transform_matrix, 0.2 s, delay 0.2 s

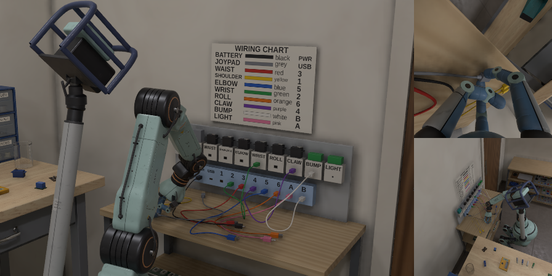R 362 201 12, -10 51 -85, -15 84 52, 21, tips 0 28 102, 13 2 142, -13 2 142. Base. Camera -942 -800 652, 83 51 -22, 53 -85 1
matrix: -0.984 -0.146 -0.100 0.362 -0.177 0.841 0.512 0.201 0.009 0.522 -0.853 0.012; gripper: 0.021; thumb: 0.000 0.028 0.102; index: 0.013 0.002 0.142; middle: -0.013 0.002 0.142
base: 0.000 0.000 0.000

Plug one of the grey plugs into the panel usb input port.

matrix: -0.996 -0.073 -0.049 0.371 -0.088 0.847 0.524 0.200 0.004 0.526 -0.850 0.069; gripper: 0.006; index: -0.005 0.000 0.132; middle: 0.004 0.000 0.132
